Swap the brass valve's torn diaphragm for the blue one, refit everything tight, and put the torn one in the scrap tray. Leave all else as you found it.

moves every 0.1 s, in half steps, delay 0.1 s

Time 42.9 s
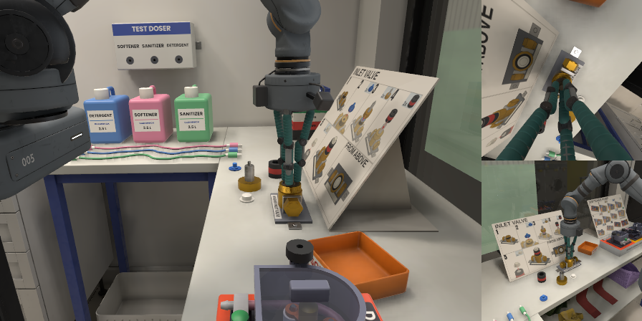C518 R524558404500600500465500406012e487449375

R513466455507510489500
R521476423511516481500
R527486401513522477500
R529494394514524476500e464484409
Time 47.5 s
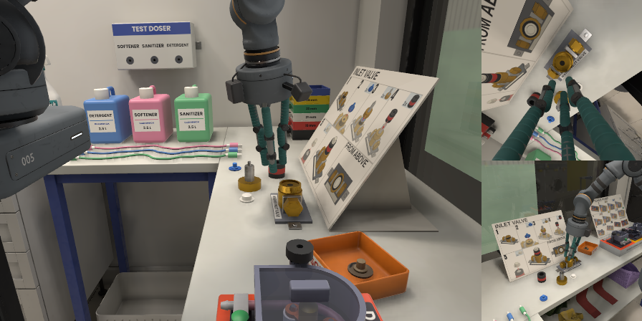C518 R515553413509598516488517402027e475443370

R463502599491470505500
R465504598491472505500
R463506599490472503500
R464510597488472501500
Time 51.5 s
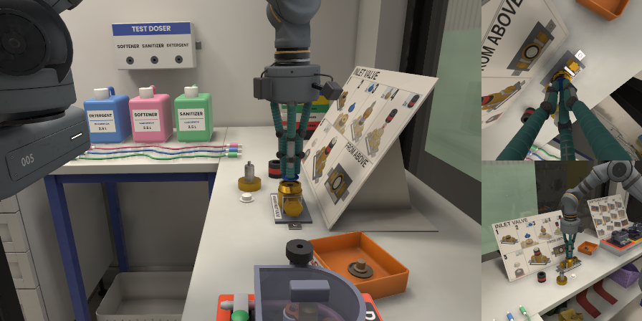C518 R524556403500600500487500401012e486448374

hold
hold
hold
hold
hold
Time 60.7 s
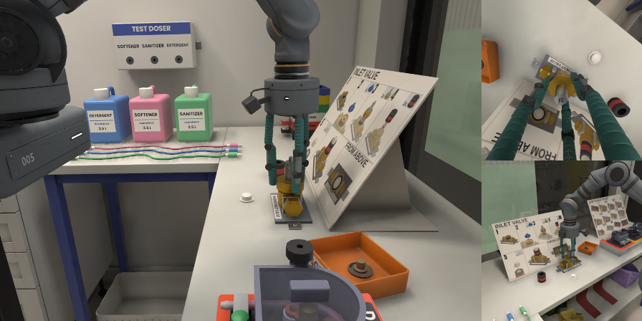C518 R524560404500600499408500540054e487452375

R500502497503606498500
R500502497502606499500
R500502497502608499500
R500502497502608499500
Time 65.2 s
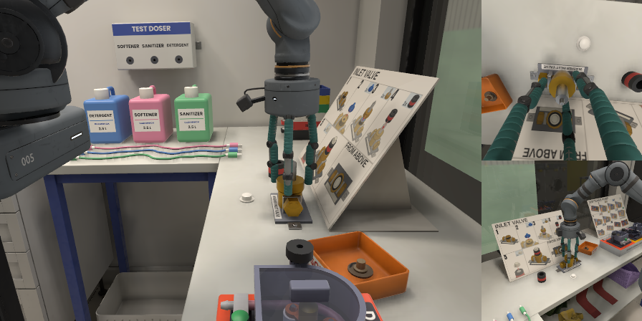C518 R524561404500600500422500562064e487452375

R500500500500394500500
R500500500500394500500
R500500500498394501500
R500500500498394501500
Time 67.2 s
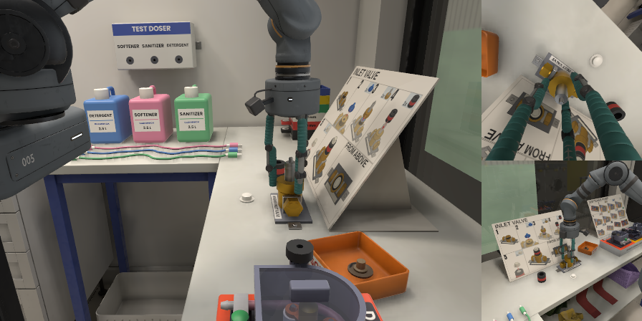C518 R524561404499600500405499531054e488451375

R499502498502606496500
R499502498502606496500
R499502498500606497500
R499502498502608499500
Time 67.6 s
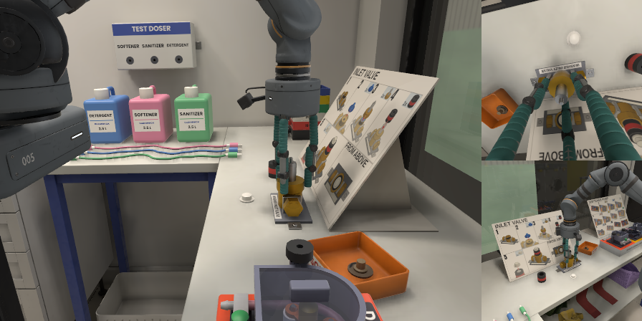C518 R524561404499600500448500585054e487452375

R500502500500608497500
R500502500500606497500
R500502500502606496500
R500500500500606497500
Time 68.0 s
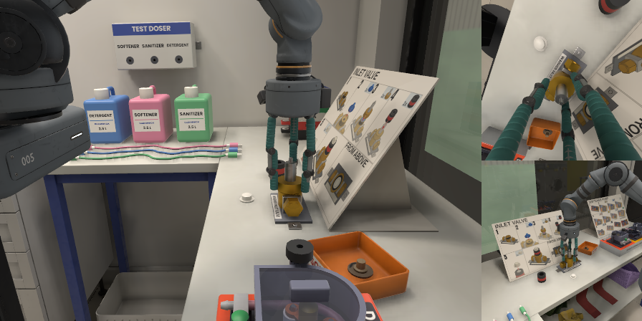C518 R524561404499600500535501594054e488452375

R500500500500606497500e495504496
R500500500500606497500
R500500500500606497500
R500502500500606497500
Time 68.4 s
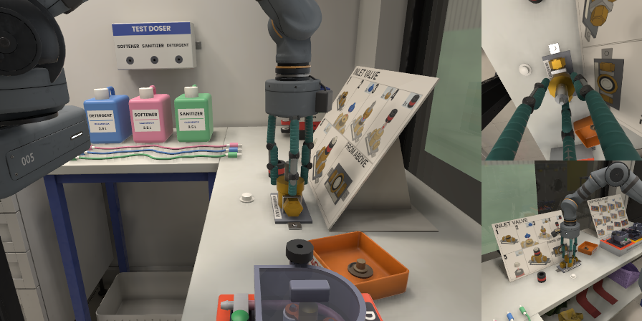C518 R524561404499600500592501539054e487452374

R500502500500606497500
R500502500500606497500
R502502499502606499500
R502502499502606499500
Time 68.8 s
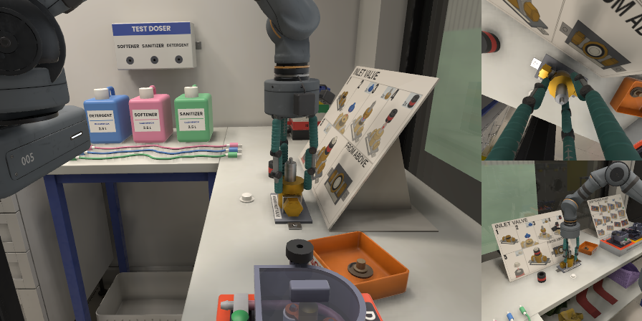C518 R524561404500600500592500461054e487452374

R502502499502598499500
R502500499500562500500
hold
hold
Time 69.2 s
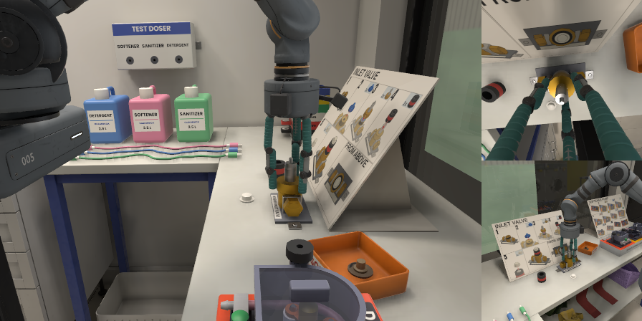C518 R524561404500600500556500417054e487452375

R502500499500500500500
hold
hold
R502500499500498500510
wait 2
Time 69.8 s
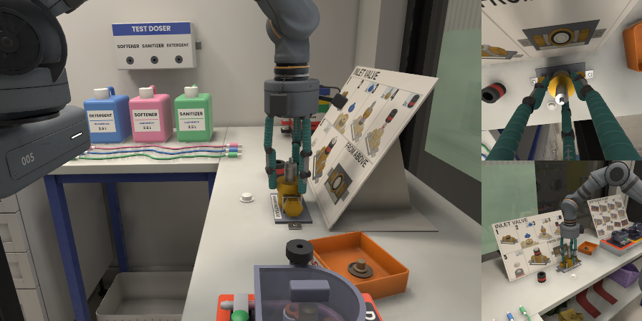C518 R524561404500600500556500417054e487452375

R500500500500492500500
R501500502500454500500
R501500502500414500500
R500500500498398501500e498506497
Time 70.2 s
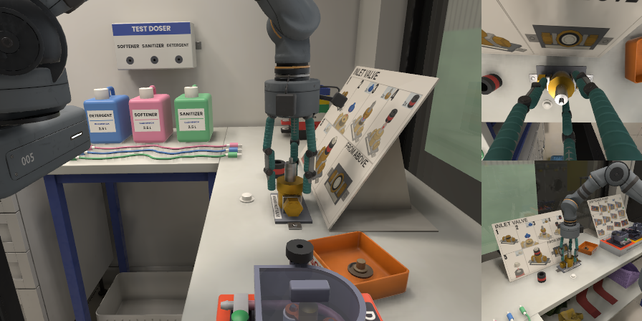C518 R524561403500600500568500426064e487452375

R500500500498394501500
R498500501500394500500
R500500500500394500500
R499500498498394501500
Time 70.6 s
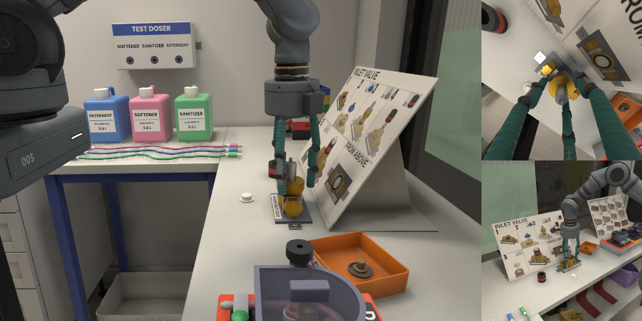C518 R524561404500600500600500507064e487452374

R500500500498396501500
R500500500498396501500
R500500500498394501500
R500500500498394501500
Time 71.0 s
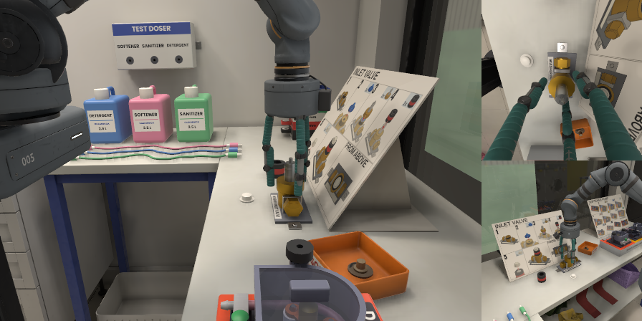C518 R524561404500600500572500569064e487452375

R500500500498394501500
R500500500500394500500
R500500500500394500500
R500500500498394501500e499504498
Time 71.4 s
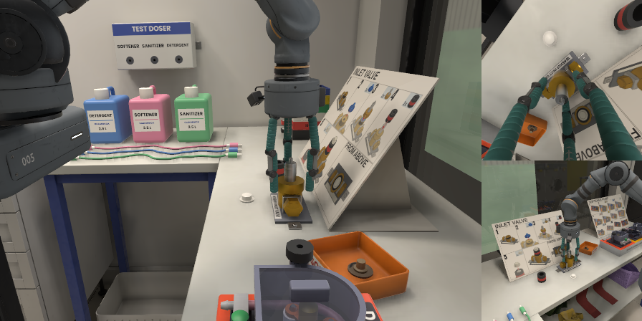C518 R524561404500600500490500600064e487451375

R500500500498394501500
R500502500498394501500
R500500500498396501500
R500500500498394501500
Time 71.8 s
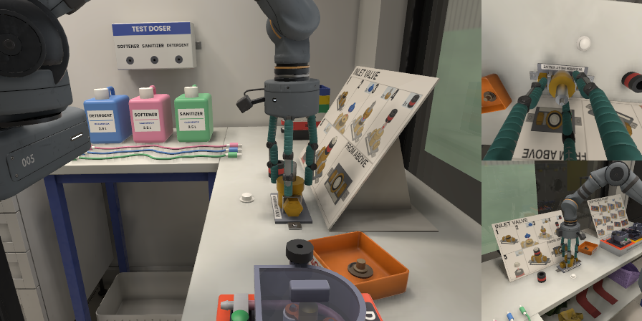C518 R524561404500600500421500562064e487452375

R500500500498394501500
R500500500498394501500
R500500500500394500500
R500500500500394500500
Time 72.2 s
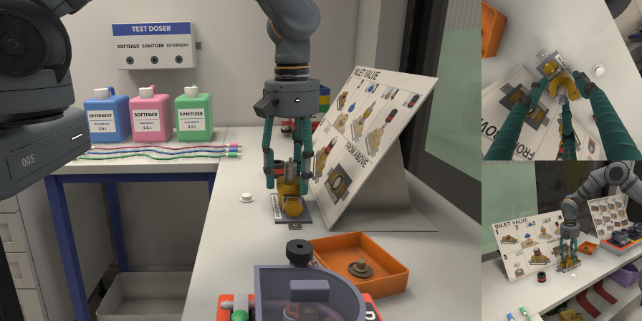C518 R524561404500600500400500496064e487451375

R500500500498396501500
R500500500497396500500e500508500
R501500502498402501460
R500500500500438500460
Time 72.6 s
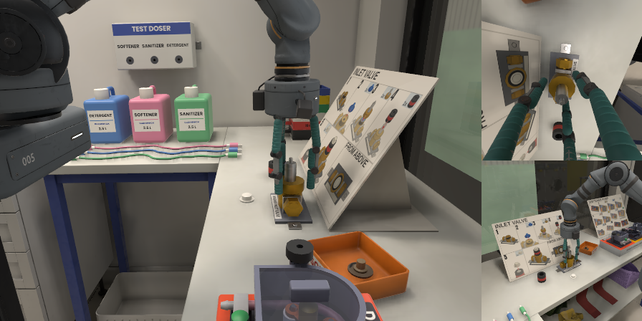C518 R524561404500600500433500426064e487452375

R500500500500478500460
R500500500500496500460
R500500500500508500460
R500500500500546500490
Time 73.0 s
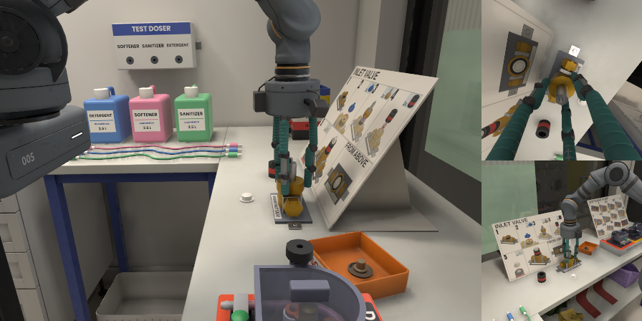C518 R524561404500600500456500410054e487452375

R500500500502584499490
R500500500502602499490
R500500500502606499500
R500500500502606499500
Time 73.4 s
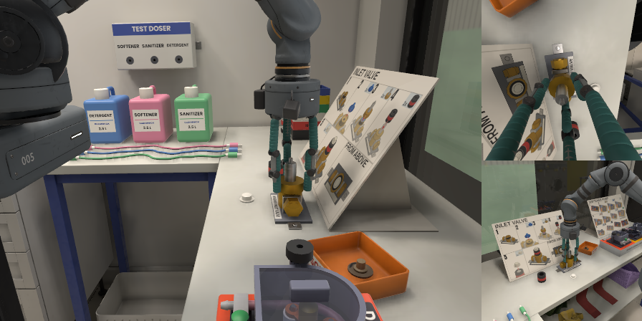C518 R524561404500600500412500453054e487452375

R500500500502606499500
R500500500502606499500
R500500500502606499500
R500500500500606497500e494506495
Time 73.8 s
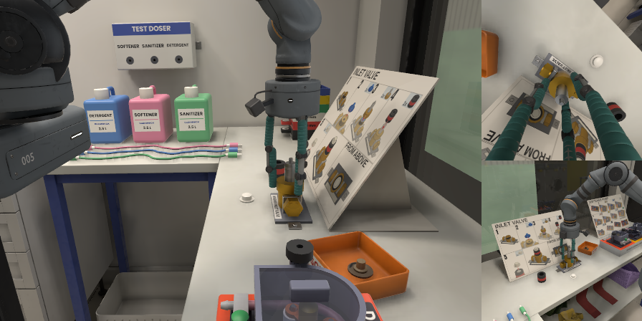C518 R524561404499600500405499531054e488452375

R500500500500606497500
R500500500502606496500
R500500500500606497500
R500500500502606499500
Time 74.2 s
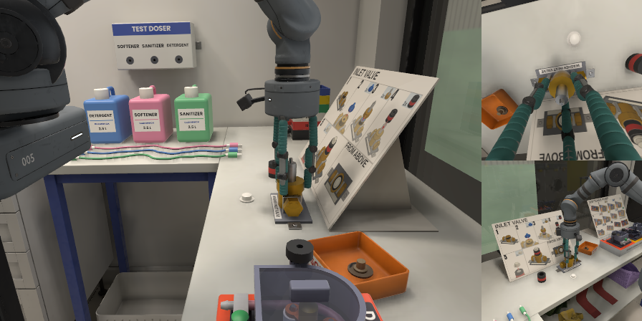C518 R524561404500600500457500590054e487452375

R500500500502606499500
R500500500502606499500
R500500500500604497500
R500500500500604497500
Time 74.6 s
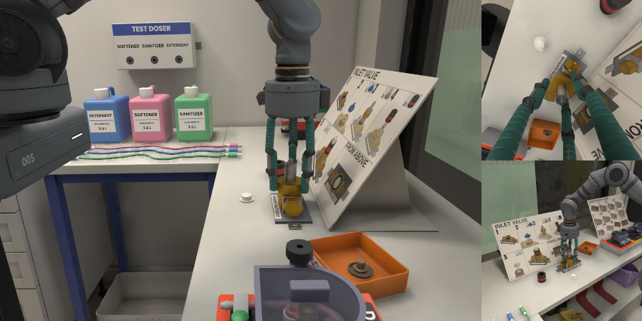C518 R524561404499600500535501594054e487452375

R502500499500606497500
R502500499502606499500
R502500499502606499500
R502500499500606497500
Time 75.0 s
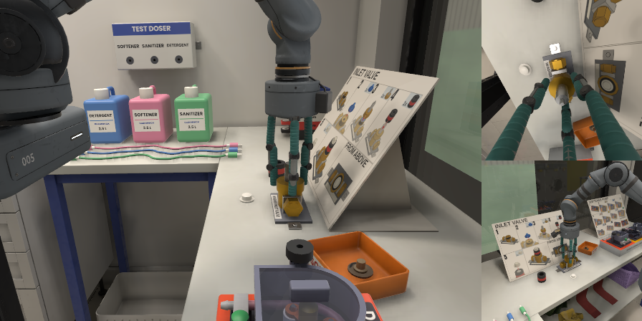C518 R524561404499600500591501541054e487452375

R502500499500606497500
R502500499500606497500e496506495
R502500499500606497500
R500500497502606496500
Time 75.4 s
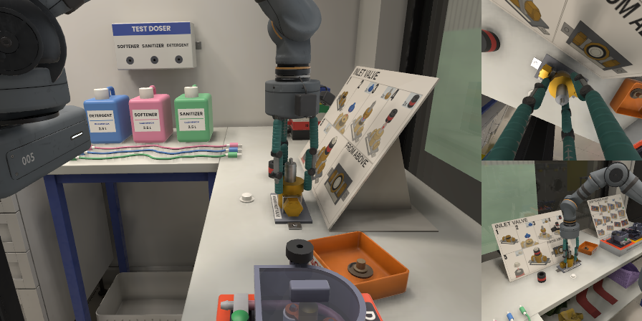C518 R524561404499600499593501462054e487453375

R499500498503598498500
R499500498502562499500
R499500498502522499500
hold
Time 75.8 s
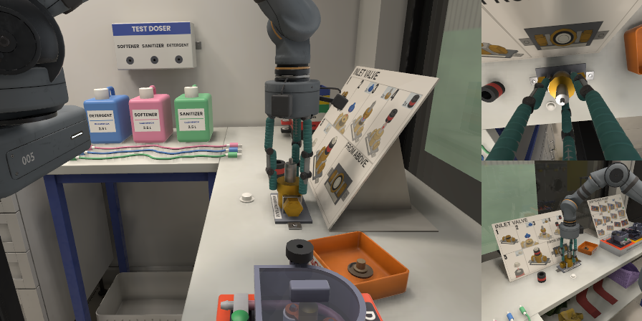C518 R524561404500600499558500419054e487453375

hold
R499500498502498499510
hold
hold
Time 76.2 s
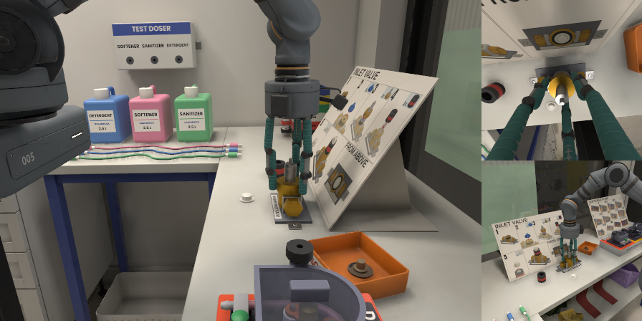C518 R524561404500600500557500418057e487453375

R501500502500492500500
R501500502500456500500
R501500502500416500500
R500500500498400501500
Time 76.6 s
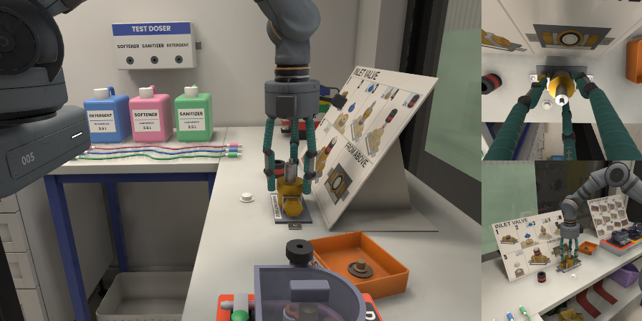C518 R524561404500600500574500433064e487453374

R500500500498398501500
R500500500498396501500
R498500501500396500500
R498500501500398500500
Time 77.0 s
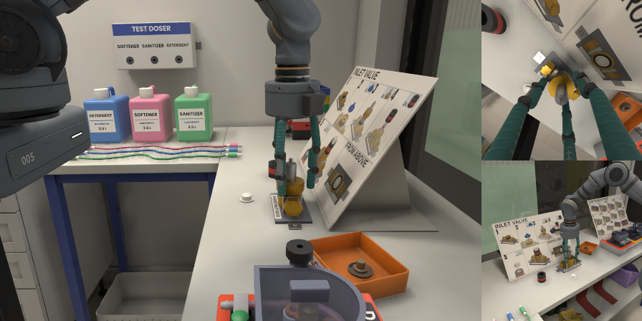C518 R524561404500600500600500505064e487452375

R500498500500396500500
R500500500498396501500
R500500500498398501500e499504498
R500500500498398501500
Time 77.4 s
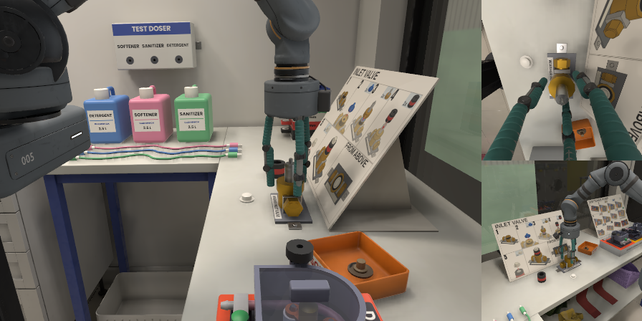C518 R524561404500600500567500574064e487451375

R502500499498396501500
R500500500498396501500
R500502500500398500500
R500500500500398500500
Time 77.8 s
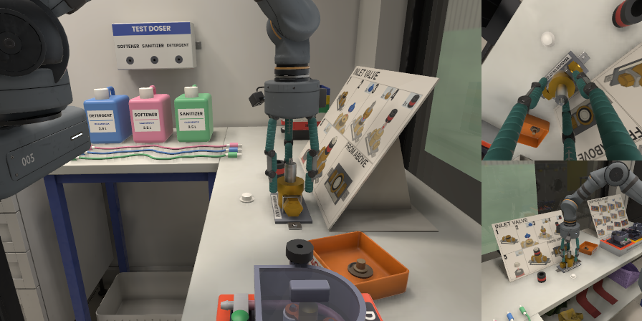C518 R524561404500600500495500600064e487452375

R500500500498398501500
R500500500498398501500
R500500500498396501500
R500500500498396501500e498506497
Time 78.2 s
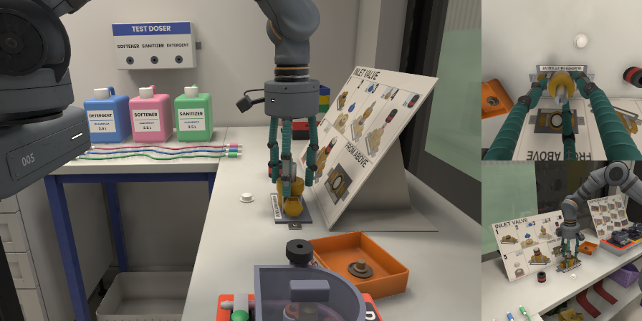C518 R524561404500600500426500568064e487451375

R500500500498398501500
R500500500498398501500
R501500502500396500500
R500500500500396500500
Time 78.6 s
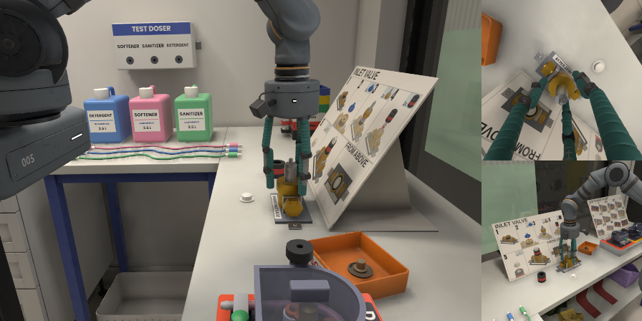C518 R524561404500600500400500496064e487452375

R499500498498404501460
R500500500498440501460
R500500500500480500460
R500500500500496500460
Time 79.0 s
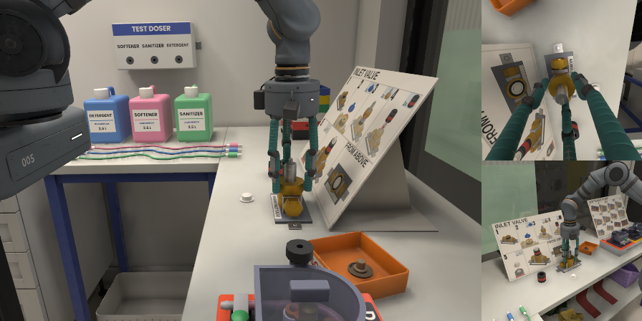C518 R524561404500600500418500443055e487452375

R500500500500500500490
R500500500500502500490
R500500500500508500490
R500500500500542500500
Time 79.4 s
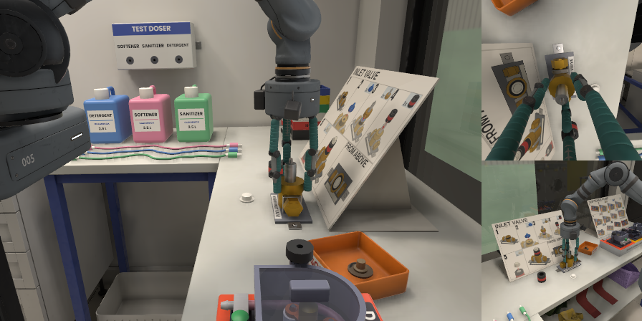C518 R524561404500600500418500443054e487452375

R500500500502580499500
R498500501502598499500
R498500501502602499500
R500500500502602499500
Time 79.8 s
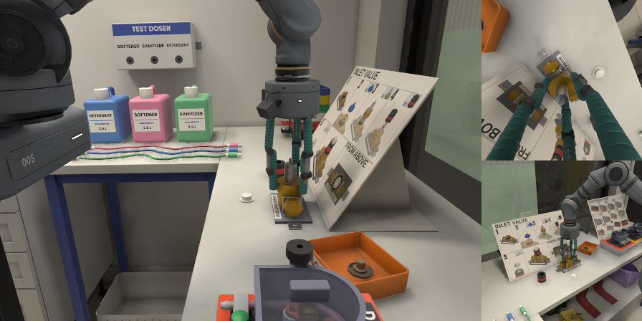C518 R524561404499600500400499499054e488452375

R500500500500600497500e495502496
R501500502500600497500
R501500502502602499500
R501500502502602499500
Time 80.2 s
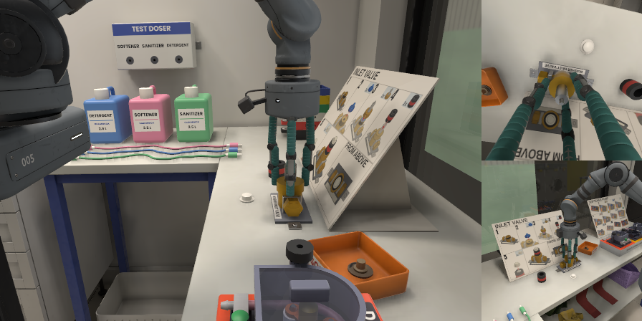C518 R524561404499600500421500562054e487452375

R501500502500600497500
R501500502500600497500
R501500502502602496500
R501500502502602496500
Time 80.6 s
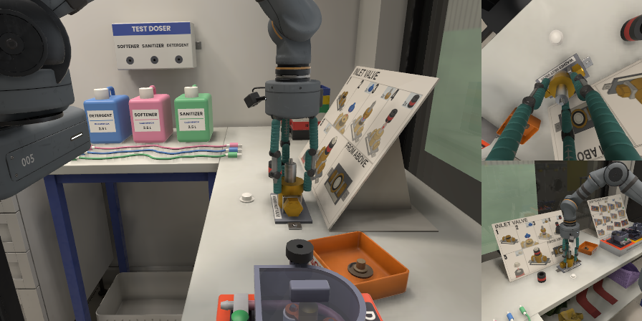C518 R524561404499600500496500600054e488452375

R501500502500600497500e495504496
R501500502502600499500
R503500500502596499500
R503500500502562499500
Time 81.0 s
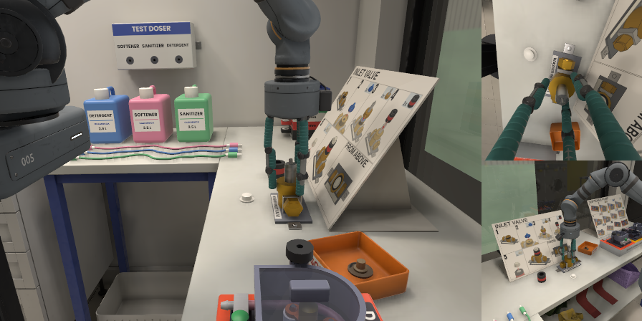C518 R524561404499600500558500582054e487452375

R500500500500526500490
R500500500500508500490
R500500500500504500490
hold
hold
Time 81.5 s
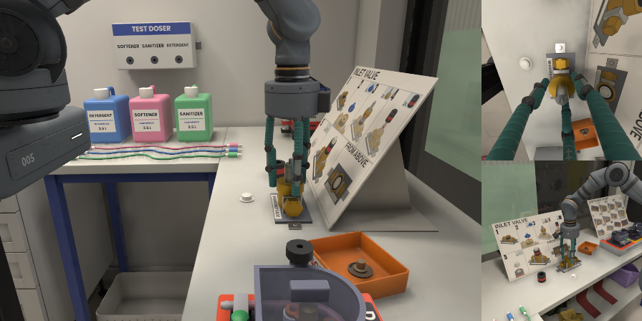C518 R524561404500600500577500564055e487452375

R500500500500502500515
hold
hold
hold
hold
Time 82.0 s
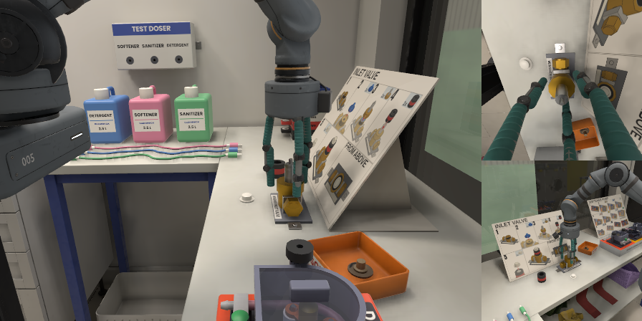C518 R524561404500600500577500563065e487452375

hold
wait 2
R500478500
R501454502
R501434504500500497500
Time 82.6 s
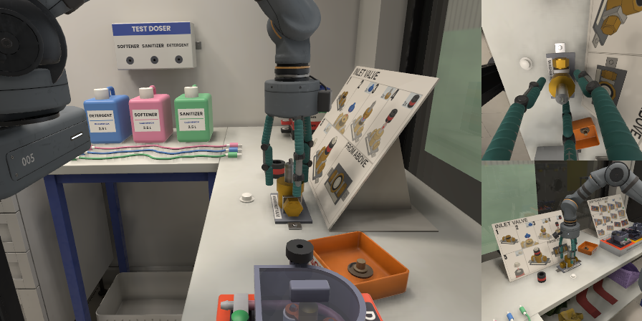C518 R524560404500600500578500563071e487451374

R500426513504498495500
R499434541509490488500
R500450571512484483492
R498478592515480483500
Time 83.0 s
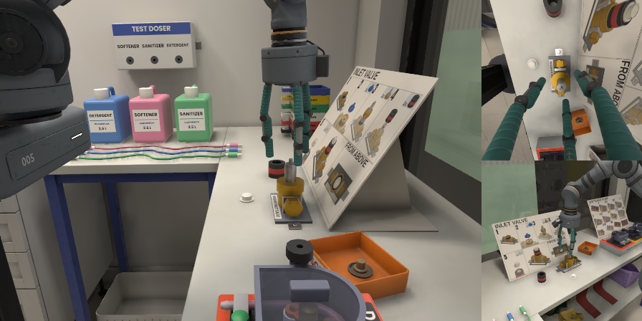C518 R524545408505600504575494565071e480444372

R497504601518478484500
R497524601518478484500
R495536598519478485500
R495546595519480488500
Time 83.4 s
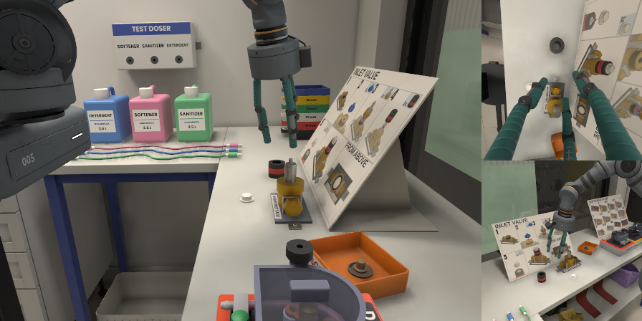C518 R523544429515597517563477574063e477444378

R496554586514482492500e509548538
R498556565508486494500
R498552540503490498500
R499532518
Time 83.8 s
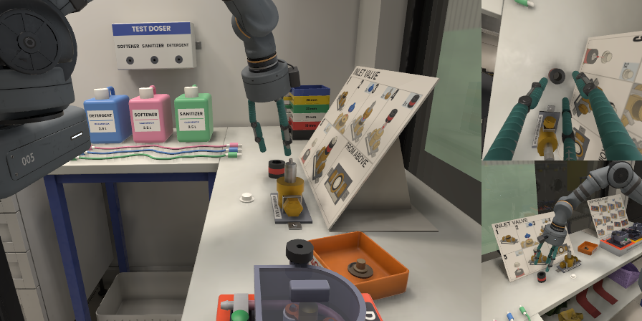C518 R522555447519594528551466579063e478452387

hold
hold
R499500498
R500504500
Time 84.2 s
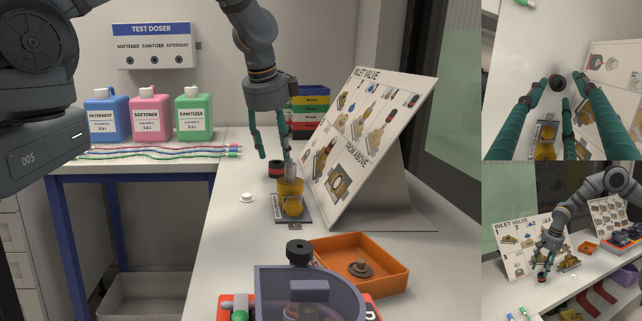C518 R522559449518594529549466580063e479455389

R498520501
R496534501502498499500
R496538501
R498534501500498500460
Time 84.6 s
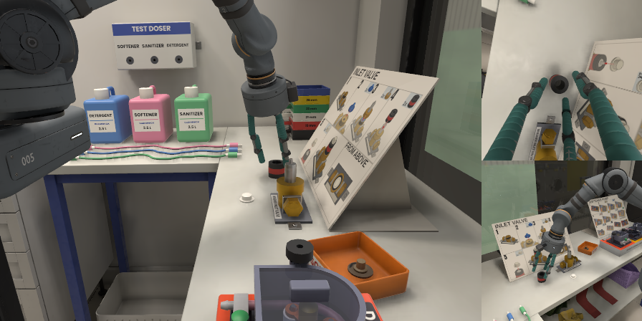C518 R522563449518594530548465580063e480457390

R501520502500498500460
R500506500500500500460
R499498498500500500460
R500498500500500500460
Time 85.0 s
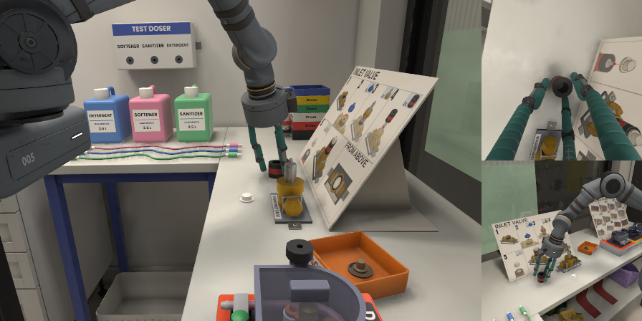C518 R522568449518594530548465581050e481460391

R500502500500500500460
R500502500500500500490
R500502500500500500490
R500502500500500500490
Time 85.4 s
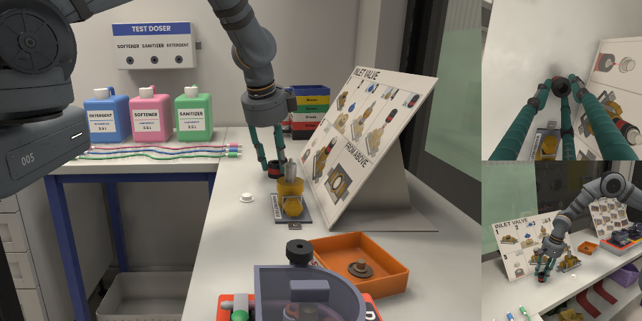C518 R521567449518594530548465581043e481460391

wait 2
R499480493
R500458480500502500500
R503438455500504500500
R503432432500506500500
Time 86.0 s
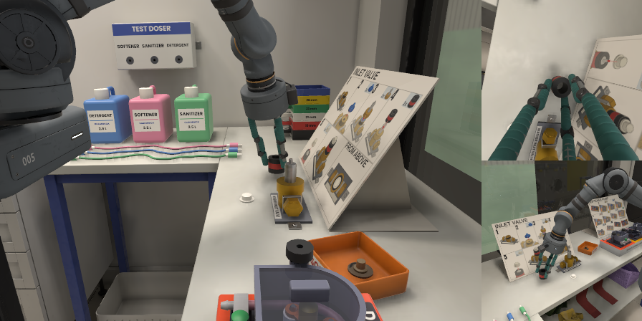C518 R521561446519594530548465580042e480457389

R504432421500506500500
R503436416498508501500
R505440412500508503500
R506446409498510501500
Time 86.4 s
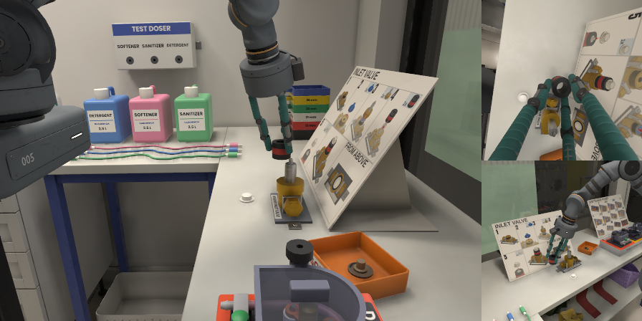C518 R522547429520594529552465577042e475445374

R505450405498512501500
R503460406498512501500
R503482419498510501500
R503506439500508500500
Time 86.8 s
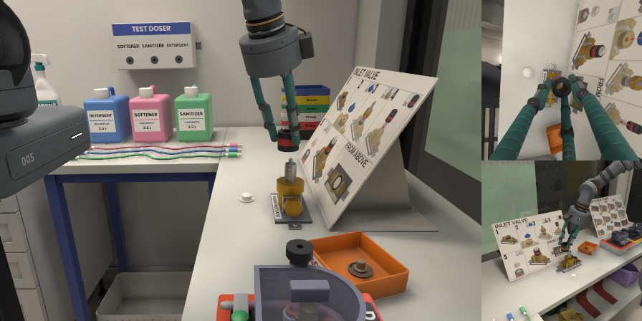C518 R524538411522594528558465573042e469437360

R503522468
R501526492
R500518500498500501500
hold
